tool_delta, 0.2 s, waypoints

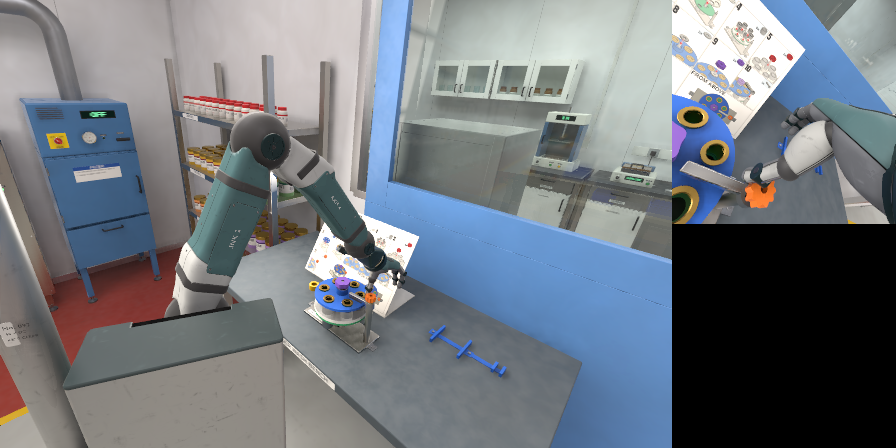R 172 550 792, 8 99 7, 80 -10 59, 83, tips 35 -5 123, 22 93 126, 4 93 125. Base. Camera 729, 2 40 92, 100 -5 0

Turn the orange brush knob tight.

R488496500499499501490t479511502i500500500m500499500 B500500500
